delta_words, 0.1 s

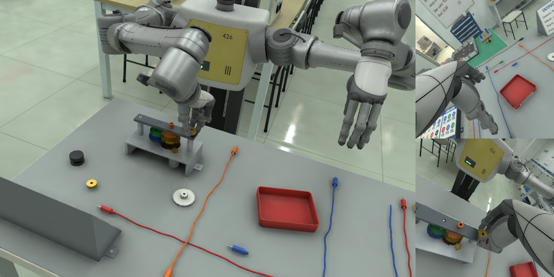R 15 524 712, 1 100 0, 52 -1 85, 16, tips 16 35 134, 26 67 135, 7 66 136, -11 46 60. L 348 402 614, 0 100 0, 27 0 96, 104, tips 9 10 133, 25 -112 135, 6 -113 135, -11 -113 131. Camera 648, 7 61 79, 99 -11 0

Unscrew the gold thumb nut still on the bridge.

R up 1 away 1 tipleft 1 close 15t500515496i498494498m500494497r500500500 L right 0 tipaway 0
